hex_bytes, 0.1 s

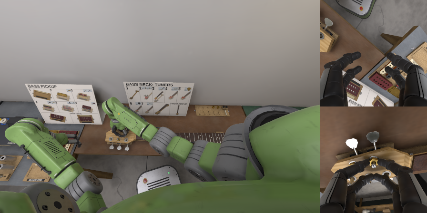R -246 729 262, -4 98 -20, 98 0 -21, 14, tips 18 -15 146, 18 16 146, -18 6 143, -18 -6 143. L -491 658 156, 1 100 0, -78 0 -63, 55, tips 19 36 147, 18 -36 147, -18 -36 147, -18 35 147. Base. Head -16 57. Camera 793, 0 84 54, 100 0 0

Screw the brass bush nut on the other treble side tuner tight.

8007D380088E801AACFFF800800800800800800800800800800800800800800800800800800900800800800800800800800800800800800800800800800800800
